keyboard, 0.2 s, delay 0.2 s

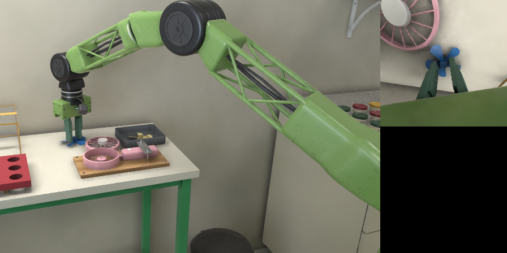R -343 540 1253, 0 100 0, -62 0 -78, 25. Camera 1369, 2 35 94, 100 -5 0

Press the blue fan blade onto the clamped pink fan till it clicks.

> x25
